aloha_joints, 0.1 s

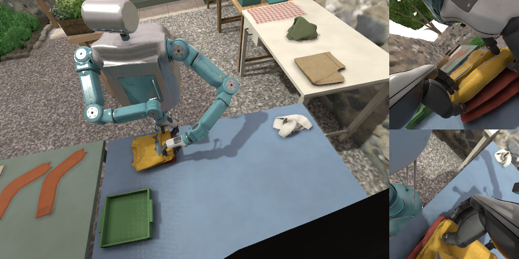R joints 66 -6 -91 92 61 -79 -2, 283 119 69, 7 -38 -92, -17 91 -39, 34, tips 15 22 125, 21 71 125, 4 70 125. L joints 29 51 -46 102 104 -44 -65, 415 145 67, 9 -38 -92, -22 90 -39, 34, tips 15 -22 125, 21 -72 126, 4 -70 125. Torso joints 336. Base. Camera 925 391 938, -60 -11 -80, -2 99 -12
[0.512, 0.893, -0.795, 1.776, 1.818, -0.772, -1.136, 0.35, 0.015, -0.022, 0.125, 0.021, -0.072, 0.126, 0.004, -0.070, 0.125, 1.160, -0.109, -1.594, 1.609, 1.070, -1.373, -0.043, 0.35, 0.015, 0.022, 0.125, 0.021, 0.071, 0.125, 0.004, 0.070, 0.125, 0.336, 0.000, 0.000, 0.000]

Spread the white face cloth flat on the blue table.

[0.591, 0.914, -0.872, 1.813, 1.715, -0.776, -0.994, 0.39, 0.015, -0.021, 0.125, 0.021, -0.073, 0.125, 0.004, -0.073, 0.125, 1.140, -0.058, -1.575, 1.658, 1.057, -1.317, -0.056, 0.39, 0.015, 0.021, 0.125, 0.021, 0.073, 0.125, 0.004, 0.073, 0.125, 0.336, 0.000, 0.000, 0.000]
